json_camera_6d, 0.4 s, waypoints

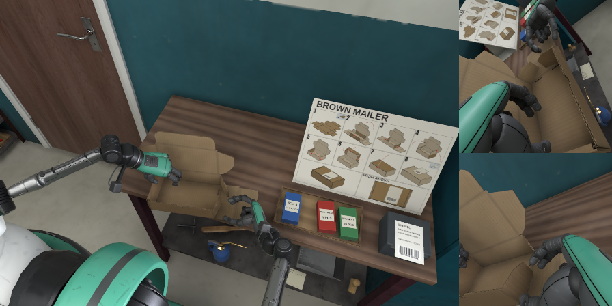R 1 178 1007, -87 0 49, 32 -76 57, 45, tips 15 18 124, 24 76 126, 6 79 125, -10 40 66, -21 39 59. L -207 91 1026, 3 47 88, -100 2 2, 43, tips 15 -19 124, 23 -78 125, 6 -76 125, -10 -40 63, -22 -40 56. Base. Camera 1737, -1 -61 -79
{"right": {"position": [0.001, 0.178, 1.007], "rotation": [-0.373, -0.651, -0.661, 0.320, -0.759, 0.567], "gripper": 0.045, "thumb": [0.015, 0.018, 0.124], "index": [0.024, 0.076, 0.126], "middle": [0.006, 0.079, 0.125], "ring": [-0.010, 0.040, 0.066], "little": [-0.021, 0.039, 0.059]}, "left": {"position": [-0.207, 0.091, 1.026], "rotation": [0.012, 0.882, -0.471, -0.999, 0.025, 0.021], "gripper": 0.043, "thumb": [0.015, -0.019, 0.124], "index": [0.023, -0.078, 0.125], "middle": [0.006, -0.076, 0.125], "ring": [-0.010, -0.040, 0.063], "little": [-0.022, -0.040, 0.056]}, "base": [0.000, 0.000, 0.000]}

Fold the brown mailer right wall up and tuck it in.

{"right": {"position": [0.001, 0.178, 1.007], "rotation": [-0.374, -0.650, -0.662, 0.320, -0.760, 0.566], "gripper": 0.046, "thumb": [0.015, 0.016, 0.124], "index": [0.024, 0.078, 0.125], "middle": [0.006, 0.077, 0.125], "ring": [-0.010, 0.039, 0.066], "little": [-0.021, 0.039, 0.060]}, "left": {"position": [-0.182, 0.123, 1.070], "rotation": [0.099, 0.881, -0.463, -0.995, 0.088, -0.045], "gripper": 0.044, "thumb": [0.015, -0.018, 0.124], "index": [0.023, -0.076, 0.126], "middle": [0.007, -0.076, 0.125], "ring": [-0.010, -0.040, 0.065], "little": [-0.021, -0.039, 0.059]}, "base": [0.000, 0.000, 0.000]}
